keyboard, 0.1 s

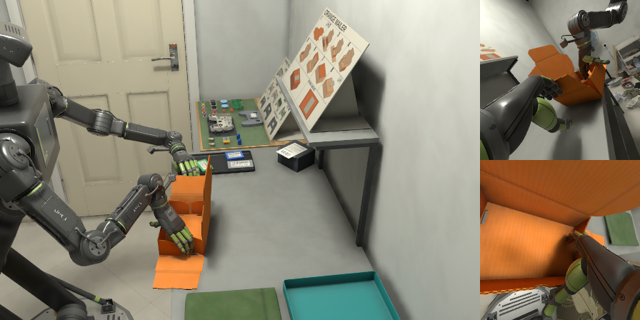R -247 1068 1254, -24 96 11, 85 27 -46, 96, tips 15 -36 106, 20 128 109, 5 131 108, -13 129 106, -30 124 85. L -218 1016 1514, 23 75 -61, -32 66 68, 57, tips 15 -10 124, 21 -83 125, 4 -82 125, -12 -84 122, -27 -86 109. Base. Camera 1850, -1 52 86, 100 1 0

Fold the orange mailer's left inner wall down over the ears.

R> x1 middle 0 -1 1 L> d1 r4 s9 k2 e1 middle 0 -1 0
